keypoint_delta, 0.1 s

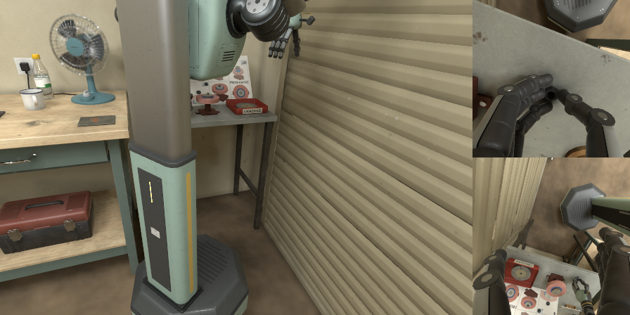R 203 110 1103, -1 100 -1, -69 -1 -73, 126, tips 0 -75 145, 23 74 147, 0 74 147, -23 74 147. L -253 458 1319, -1 100 0, -82 -1 -58, 16, tips 0 18 144, 23 -7 146, 0 -16 146, -23 -3 145. Base. Camera 1326, 3 46 89, 100 -6 0

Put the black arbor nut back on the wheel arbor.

R500500500500500501500500501r500500500 L500494500512501507488501491t500497499i500500500m500502500r500500500 B500500500
